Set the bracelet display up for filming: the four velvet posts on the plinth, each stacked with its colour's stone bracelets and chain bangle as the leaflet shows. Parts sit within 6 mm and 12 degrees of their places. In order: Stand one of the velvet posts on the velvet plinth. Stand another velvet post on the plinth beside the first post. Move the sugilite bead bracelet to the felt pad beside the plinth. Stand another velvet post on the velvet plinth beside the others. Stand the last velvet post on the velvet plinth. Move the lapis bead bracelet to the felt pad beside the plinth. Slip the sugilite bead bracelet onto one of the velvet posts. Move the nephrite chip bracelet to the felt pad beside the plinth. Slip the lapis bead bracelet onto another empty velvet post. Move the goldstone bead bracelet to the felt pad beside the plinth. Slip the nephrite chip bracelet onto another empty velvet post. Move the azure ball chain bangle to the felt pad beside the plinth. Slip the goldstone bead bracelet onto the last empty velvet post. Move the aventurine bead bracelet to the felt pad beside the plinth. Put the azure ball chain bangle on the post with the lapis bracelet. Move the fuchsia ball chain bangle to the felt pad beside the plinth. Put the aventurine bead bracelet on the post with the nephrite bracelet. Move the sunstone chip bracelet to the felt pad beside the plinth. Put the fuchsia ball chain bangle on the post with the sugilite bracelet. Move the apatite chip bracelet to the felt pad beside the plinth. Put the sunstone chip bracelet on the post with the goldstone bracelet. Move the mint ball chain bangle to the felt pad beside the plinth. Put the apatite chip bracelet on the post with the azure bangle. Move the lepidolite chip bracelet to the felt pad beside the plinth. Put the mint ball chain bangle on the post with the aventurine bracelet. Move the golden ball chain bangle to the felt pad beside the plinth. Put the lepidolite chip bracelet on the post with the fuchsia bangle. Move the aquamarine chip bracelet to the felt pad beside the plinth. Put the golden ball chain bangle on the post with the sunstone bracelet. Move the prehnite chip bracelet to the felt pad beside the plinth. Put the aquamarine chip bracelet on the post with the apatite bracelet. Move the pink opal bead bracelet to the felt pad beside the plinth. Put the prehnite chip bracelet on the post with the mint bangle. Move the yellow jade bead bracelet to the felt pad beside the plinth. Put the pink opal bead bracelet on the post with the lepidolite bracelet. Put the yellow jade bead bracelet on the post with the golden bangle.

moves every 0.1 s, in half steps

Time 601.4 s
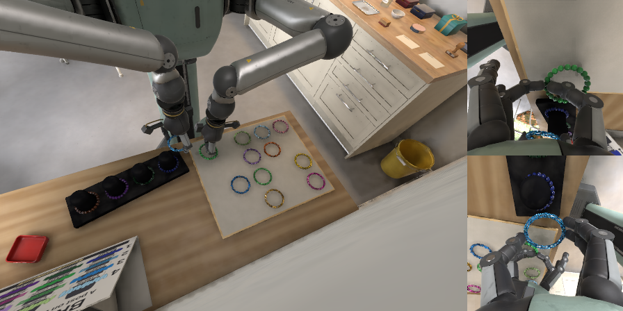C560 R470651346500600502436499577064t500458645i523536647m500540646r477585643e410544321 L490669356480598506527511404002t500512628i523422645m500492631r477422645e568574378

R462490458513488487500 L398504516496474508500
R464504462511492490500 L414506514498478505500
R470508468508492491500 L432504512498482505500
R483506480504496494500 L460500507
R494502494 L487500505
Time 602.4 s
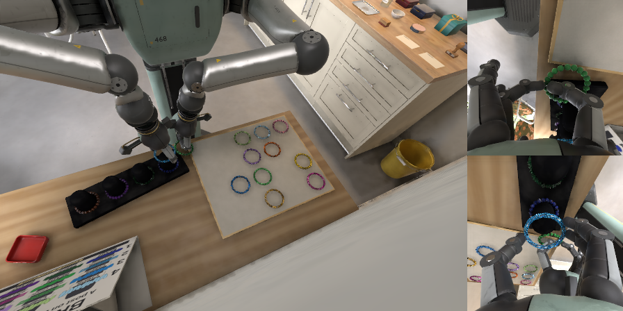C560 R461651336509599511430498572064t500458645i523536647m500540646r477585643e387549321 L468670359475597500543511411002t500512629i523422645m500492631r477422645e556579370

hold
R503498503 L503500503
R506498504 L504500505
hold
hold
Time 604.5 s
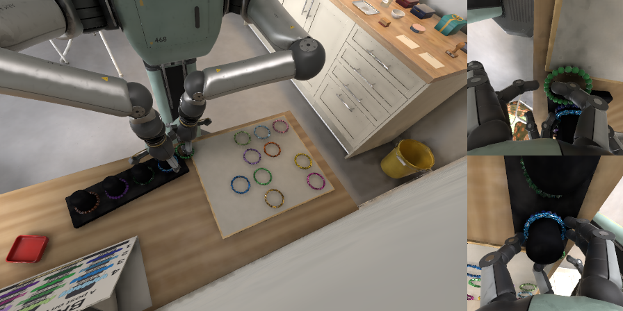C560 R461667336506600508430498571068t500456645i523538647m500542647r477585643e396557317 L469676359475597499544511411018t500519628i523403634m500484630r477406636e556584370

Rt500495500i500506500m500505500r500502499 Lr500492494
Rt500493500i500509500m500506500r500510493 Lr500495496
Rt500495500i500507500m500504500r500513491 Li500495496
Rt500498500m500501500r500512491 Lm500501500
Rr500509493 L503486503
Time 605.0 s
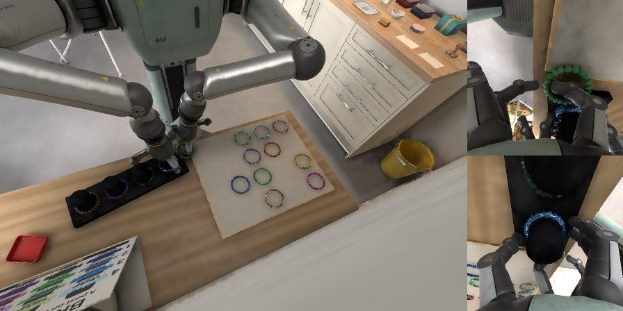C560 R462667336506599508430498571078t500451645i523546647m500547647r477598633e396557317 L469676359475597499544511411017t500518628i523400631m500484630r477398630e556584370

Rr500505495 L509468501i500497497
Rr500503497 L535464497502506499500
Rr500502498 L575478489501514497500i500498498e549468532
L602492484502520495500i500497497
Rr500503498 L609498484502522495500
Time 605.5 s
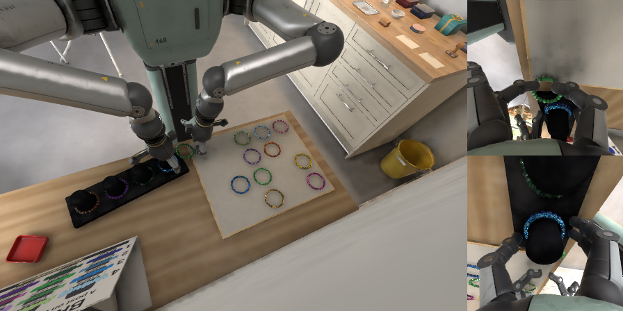C560 R462667336506599508430498571078t500451645i523546647m500547647r477600632e395557317 L486670355477597503534511407016t500518629i523400631m500484630r477398630e565577376

R501498502r500504496 L608498482502522495500
Rr500503497 L606498483502522493500
L606498483502522493500
L606498483502520493500
R501494504 L609498484502520493500e530476532
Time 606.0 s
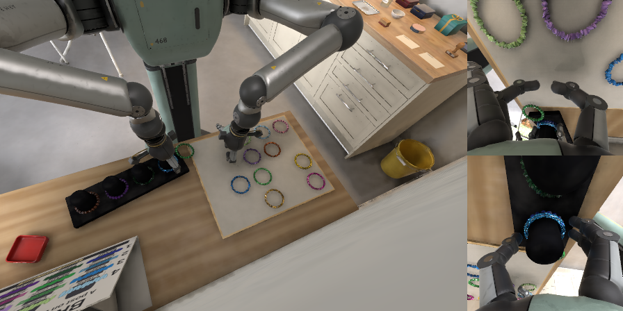C560 R462667336506600508430498571078t500451645i523546647m500547647r477603629e395557317 L515670350484598509515512402016t500518629i523400631m500484630r477398630e578572387

R502484506 L608498482500522494500e522476526
R504480507498502501500 L606498483500522494500e516478522
R508484510496502501500 L604498484500522494500
R512490517496504506500 L606498483500522494500
R518494523492508509500 L609496484500522494500
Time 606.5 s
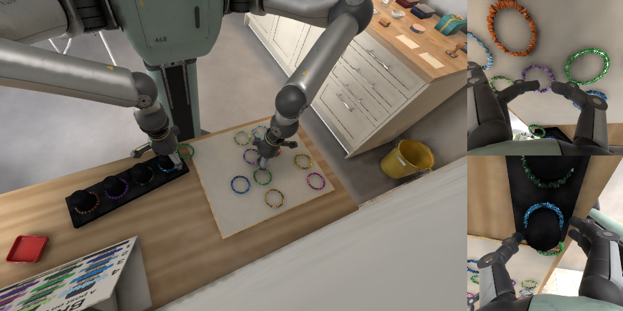C560 R464664339503600505432498573078t500451645i523546647m500547647r477603629e399554317 L544670345491599513495512401016t500518629i523400631m500484630r477398630e583566394

R527496529491510510500 L607498485499520492500
R527496531489512512500 L606498483499520492500
R527496531489512512500 L606498483499522492500
R524498528489510512500 L604496484500522494500
R524498526491510511500 L604496484497522492500
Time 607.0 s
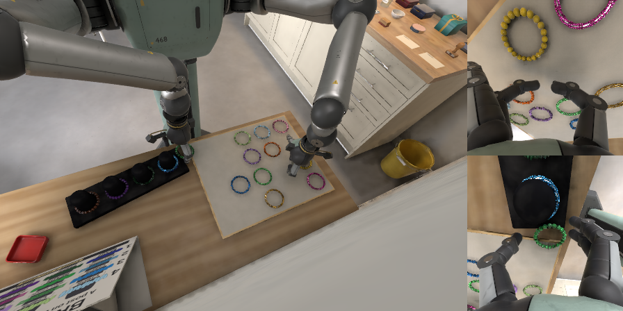C560 R471663346492600496440498580078t500451645i523546647m500547647r477603629e420552318 L573670340498599514476513404016t500518629i523400631m500484630r477398630e584564396

R522498526491510511500 L604496484497522492500
R519496525491510510500e568492521 L597498486497520492500e489496485
R518498523492508509500 L580498487498518494500e488502483
R514498516496506508500 L554496492499512496500e494512487
R508498510 L524498496e500520494
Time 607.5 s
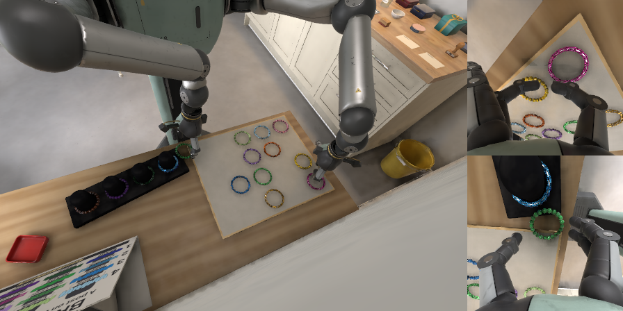C560 R476663351484598491446498584078t500451645i523546647m500547647r477603629e438551323 L594670337504599512463513408016t500518629i523400631m500484630r477398630e583564394

hold
R497500503
hold
hold
R498498501 L499498503
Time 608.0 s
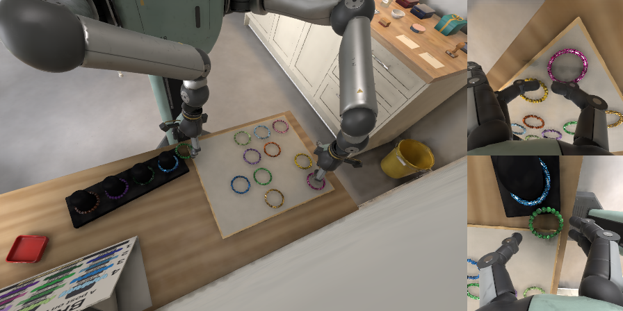C560 R476663352483598492446498584078t500451645i523546647m500547647r477603629e439551324 L595670336504599512463513408016t500518629i523400631m500484630r477398630e583566394

hold
hold
R496498499 L494496502
hold
R496498499
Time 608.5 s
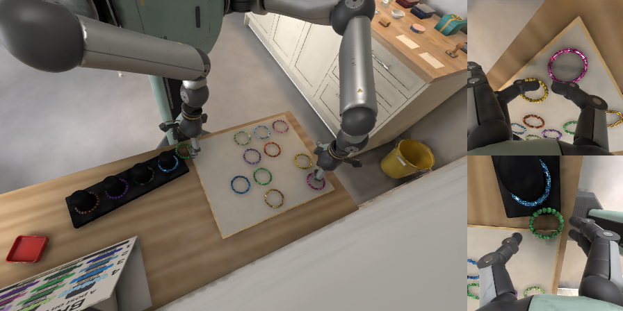C560 R476663352483598492446498584078t500451645i523546647m500547647r477603629e438551324 L595669336504599512463513408016t500518629i523400631m500484630r477398630e583565395

hold
hold
R492514503499500498500 L508510497
R491528503 L515524493
R491538503 L515536493
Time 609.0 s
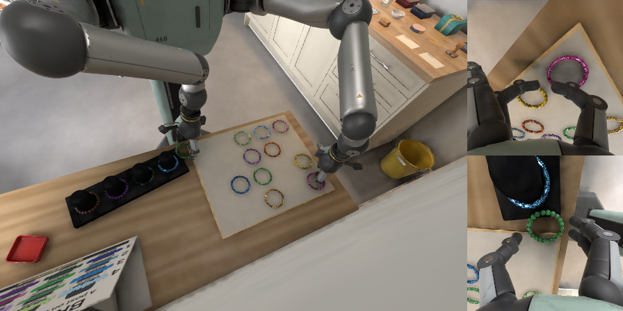C560 R475667352484598491446499584078t500451645i523546647m500547647r477603629e438553323 L597673335504599512463513408016t500518629i523400631m500484630r477398630e583568393

R494538502t500502500i500499500m500498500 L511536494t500498500i500498498m500501500
R497524503t500505500i500495500m500495500 L506524498t500495500m500505500
R497508503t500508500i500492500m500492500 L500508500499500498500
Rt500511500i500489500m500490500 Li500497497m500505500
Rt500509500i500495500m500495500 L498500505t500497501m500505500
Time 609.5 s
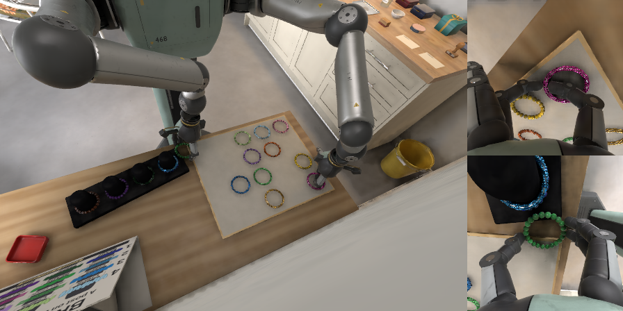C560 R474672352484598491446499584067t500457645i523539647m500542647r477603629e440557322 L598678334505599512463513408006t500513628i523401632m500490630r477398630e581571391

Rt500498500i500499500m500501500 Lm500505500
Rt500504499i500497499m500496499r500498502 Lt500497501m500505500
Rt500510499i500492499m500491499r500494505 Lt500501501m500501500
Rt500515498i500490499m500488499 Lt500499499i500498498m500505497r500501501
Rr500494505 Li500499499r500502502
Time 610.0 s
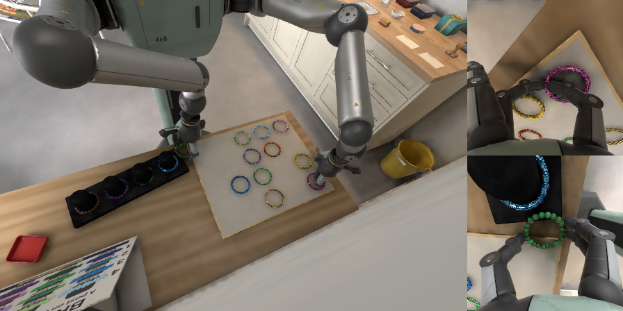C560 R474672352484598491446499584065t500457645i523538647m500541646r477598633e440557322 L598678334505599512463513408002t500512628i523402633m500493630r477398630e582571391

Rt500515498i500490499m500488499r500494505 Lt500497499i500499499m500506497r500503502
Rr500493505 L497498503i500499499r500503502
Rr500493505 L489482506r500502501
Rr500493504 L473466509500496500500r500503503
Rr500493504 L439468512501490502500
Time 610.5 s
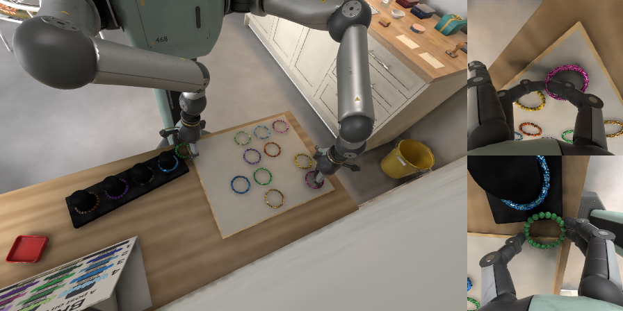C560 R475672352484598492446499584065t500458645i523538647m500541646r477589640e440557322 L596674335505599512464513408001t500512629i523404635m500493630r477402633e583569393

Rr500494504 L405478520502482506500t500495498i500498499m500506497r500504503
Rr500494503 L391486522502480506500t500495497i500499499m500507496r500501500
R498498501 L389488521502478506500
R501488502r500498501 L389490521503478508500t500494497i500501501m500509495r500503502
R503474501r500497501 L387492522501478508500t500493496i500504503m500510494r500505504
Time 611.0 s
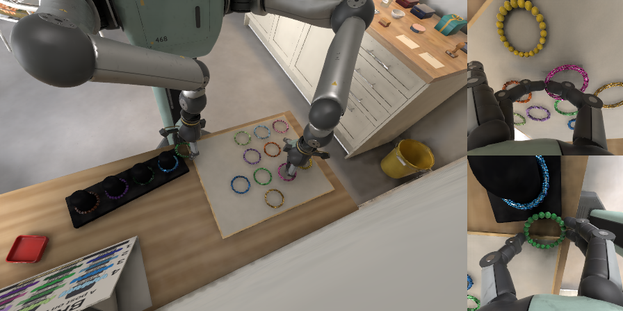C560 R475670352484598492446498584065t500458645i523538647m500541646r477581644e440556322 L566670341497599513483512402001t500512629i523404635m500493631r477406636e585567396

R501460502501500497500 L391496522500480506500e493498492
R496450499 L391498522500480506500t500492495i500502501m500512493r500504503e489498487
R488442496503500497500 L389496521500480506500i500502501e491506486
R483436487504500494500 L388498523501478508500i500503502m500513492e485514480
R473440477504500494500 L389500521500478506500t500491494i500505503r500502501
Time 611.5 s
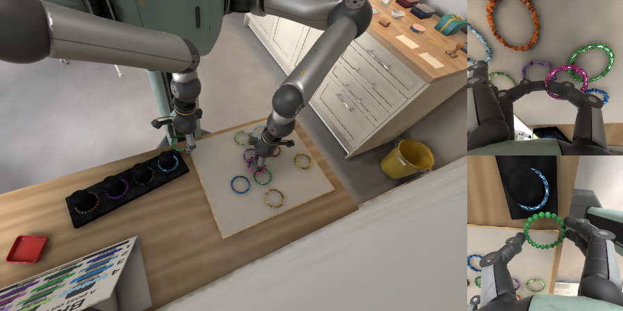C560 R473655350488599494446499584065t500458645i523538647m500541646r477578645e430547322 L536670347489599512502512401001t500512629i523409638m500493631r477411640e583568394

R463450471504500494500 L391500520500478506500t500490494i500505503m500514491
R455468462504500494500 L389500523500480506500t500490493i500505503m500515490r500502501
R450484458504500494500e412494496 L388498523498480507500i500505503m500516490r500503502
R447494457502500495500 L389498523498478507500
R447498455502500495500 L391498522498478507500t500489492i500504502m500517489r500503502
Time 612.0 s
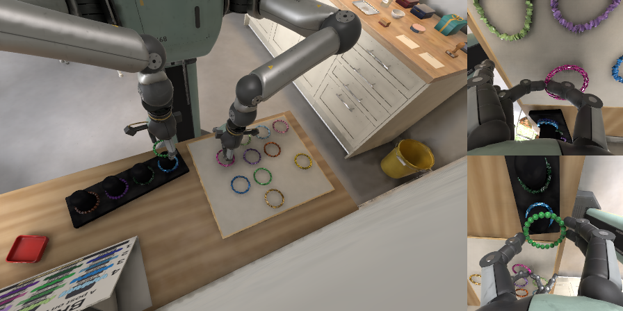C560 R460649339493600497446499584065t500458645i523538647m500541646r477578645e405543321 L506670352482598507521511403001t500512629i523416642m500493631r477415642e577573386

R447502455504502494500 L391500522498480507500
R447504455504502494500 L391500522498480507500t500488491i500503501m500518487e452518459
R449504456503500497500 L390498525498478505500t500487491i500503501m500519487r500501501
R455504462501500497500 L393498526498478505500
R462504469501500496500 L406500521498482505500i500502501r500501500
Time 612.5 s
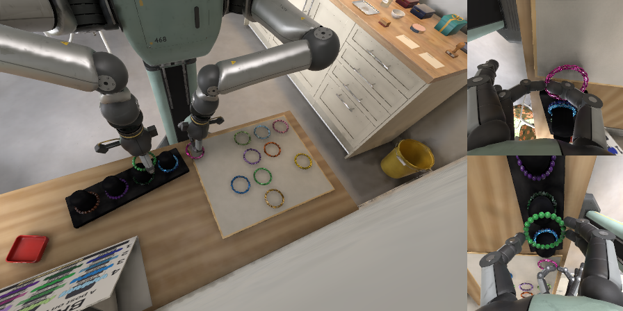C560 R447651327498600501446499584065t500458645i523538647m500541646r477578645e383548323 L477670358477597501539511409001t500512629i523420644m500493631r477416643e563579375

R470504474501500497500 L427500516499486504500i500502501r500498499
R482500485 L460498512499492503500r500499499
R494498496500500500500 L487498506
Lr500499499
L501498502501500502500r500502501
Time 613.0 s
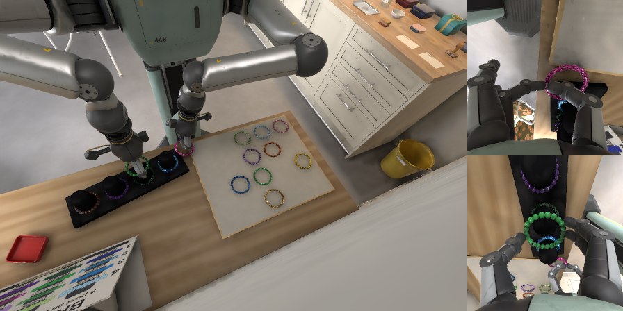C560 R444651324499600501446499584065t500458645i523538647m500541646r477578645e376551325 L469670360475597499543511411001t500512629i523422645m500493631r477415642e556581370

L501498502
hold
hold
hold
R504498505e508494499 L503500503
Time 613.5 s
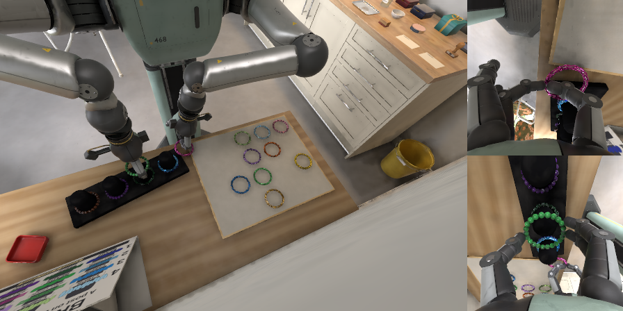C560 R443651324499600501446499584065t500458645i523538647m500541646r477578645e376551325 L469670360475597500543511411001t500512629i523422645m500493631r477418644e556581371

R504498507
L503500503
hold
hold
R500512500 L497518499
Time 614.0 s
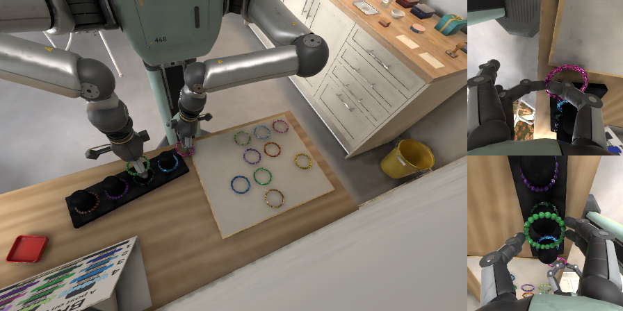C560 R444651324499600501446499584065t500458645i523538647m500541646r477578645e377550325 L469671360475597500543511411001t500512629i523422645m500493631r477418644e557581371

R500526500 L496534495t500490493m500514492r500501500
R500530500 L498526494t500496498m500505498
R501530502 L501510497t500501500m500500499r500499500
R499532504 Lm500500499
R501534504 Lt500502500m500499499
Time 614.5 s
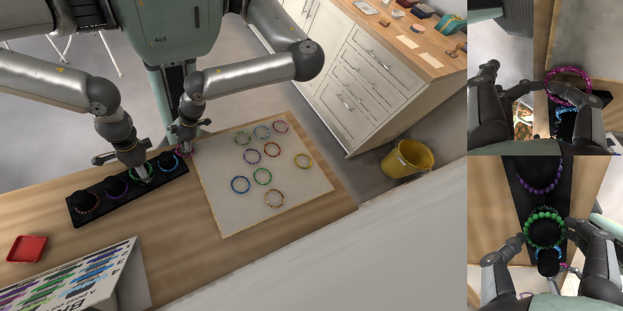C560 R444660324499600501446498584065t500458645i523538647m500541646r477578645e379554322 L469676358475597500543511411002t500512629i523422645m500492631r477417643e556585370

R501538502 Lt500502501r500501500
R501538502t500511499i500492499m500491499e506540487 Lt500504500m500497500
R501524502t500504500i500497500m500497500e501534491 Lt500507500i500492496m500491500r500493496
R501510504t500499500i500501500m500501500 Li500484491r500488492
R501500504 Lt500503500i500484490m500495500r500485490
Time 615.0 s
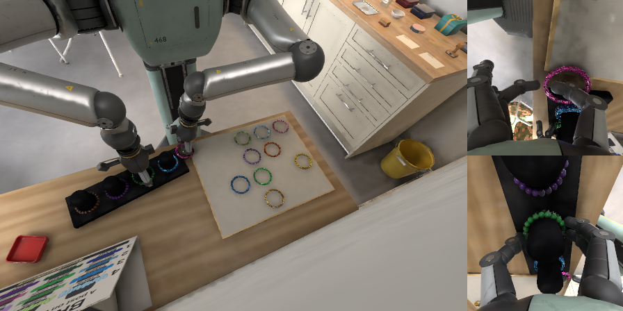C560 R444667323499600501446499584068t500456645i523539647m500542646r477578645e379561320 L469676358475597500543511411017t500518629i523411639m500484631r477409639e556585370

Rt500499500i500501500m500501500 Lt500500499i500485490m500499500
Rt500499500i500501500m500501500 Lt500499500r500492493
Rt500497500i500503500m500503500 Li500494495r500493494
Rt500494500i500508500m500505500r500508496 Li500497497r500493494
Rt500496500i500507500r500514492 Lr500495495
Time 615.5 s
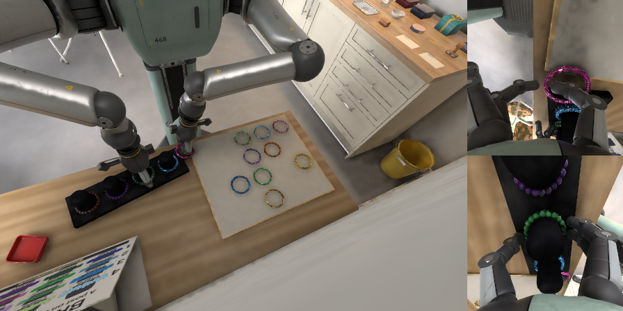C560 R444667324500600501446499584074t500454645i523543647m500545647r477580644e379561320 L469676358475597500543511411016t500518629i523399631m500484631r477401632e556585370

Rm500502500r500514492 Lr500496497
Rr500513491 L501496504
Rr500510493 L506480504
R501496504r500508494 L516464505499502498500
R504486505r500506495 L549470509501512497500e537468521
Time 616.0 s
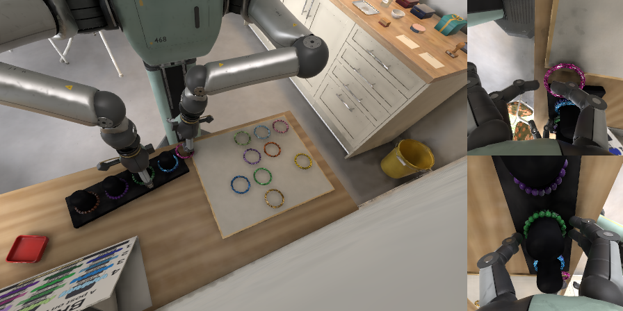C560 R444667324500600501446499584078t500452645i523547647m500547647r477600632e379561320 L471671359476597500542511410016t500518629i523398629m500484631r477397629e557582371

R507472508 L582486512502524495500e558470533
R516462516499500503500 L600496515502530493500e560474541
R527458523498500505500 L604498515502530493500
R537454534496500506500 L604496513504530492500
R545452540496500506500 L602498514503530490500
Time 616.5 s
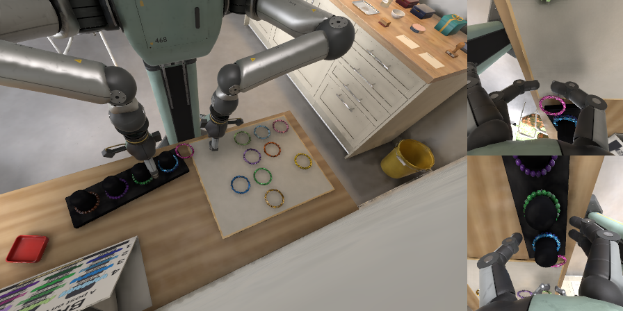C560 R450656329496600499446499584078t500451645i523547647m500547647r477602629e386555320 L499670362483598508517511402016t500518629i523398629m500484631r477397629e573575382

R549456545496500508500 L601498512501530491500
R549462545496500508500e584462499 L602500514501530491500
R552482546496500508500e594464504 L604498513501530491500
R552504546496500506500e603468509 L602498514501530491500
R552520546496500506500e607486510 L602498514501530489500
